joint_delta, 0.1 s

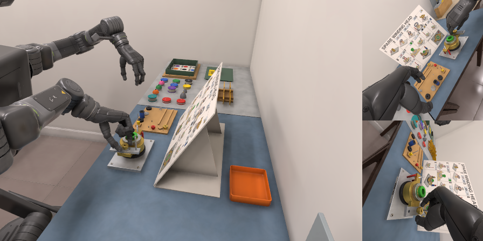R joints 114 38 -103 131 49 -70 42, 464 -74 82, 40 -29 -87, 61 79 2, 14, tips 15 26 124, 15 67 125, 7 42 72, -10 40 65, -22 39 58. L joints 92 76 -60 121 94 -75 11, 434 274 161, 0 0 -100, -81 58 0, 61, tips 15 -9 124, 24 -85 126, 6 -85 125, -10 -40 66, -21 -40 59. Torso joints 192. Base. Camera 619 -703 533, 2 87 -50, 100 -1 3

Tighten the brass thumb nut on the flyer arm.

R501571484493547665302501t500500500i500499500m500501501r500500501l501500501 L496500497500497504499500t500500500i500500500m500500500r500500499l499500499 T502
